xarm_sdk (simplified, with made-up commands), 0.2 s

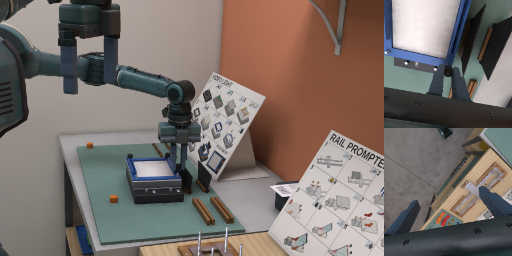R 333 -269 444, 0 0 -100, 43 90 0, 110. L 510 276 100, 0 0 -100, 99 16 0, 15. Base. Camera 431 -1147 620, 8 96 -28, 100 -7 4
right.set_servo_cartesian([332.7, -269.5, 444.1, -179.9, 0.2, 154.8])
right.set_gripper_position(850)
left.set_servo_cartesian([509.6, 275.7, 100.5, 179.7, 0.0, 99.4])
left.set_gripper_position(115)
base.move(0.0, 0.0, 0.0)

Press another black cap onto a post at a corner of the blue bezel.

right.set_servo_cartesian([332.7, -269.6, 444.1, -179.9, 0.2, 154.8])
left.set_servo_cartesian([510.1, 276.0, 100.3, 179.7, 0.1, 99.4])
left.set_gripper_position(0)
base.move(-0.1, 0.0, 0.0)
